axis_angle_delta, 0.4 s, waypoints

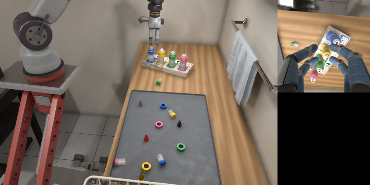R 639 -433 189, 0 1 -100, 99 17 1, 28, tips 18 -22 146, 18 22 146, -18 22 146, -18 -22 146. Base. Camera -582 -596 739, 78 17 -60, 20 -98 -1

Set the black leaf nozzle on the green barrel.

position: -13.1 -5.4 -2.7; rotation: 0.00 0.01 -1.00 12.5; gripper: 2.9; thumb: 0.0 0.0 0.0; index: 0.0 0.1 0.1; middle: 0.0 0.0 0.0; ring: 0.0 0.1 0.0
base: 0.0 0.0 0.0
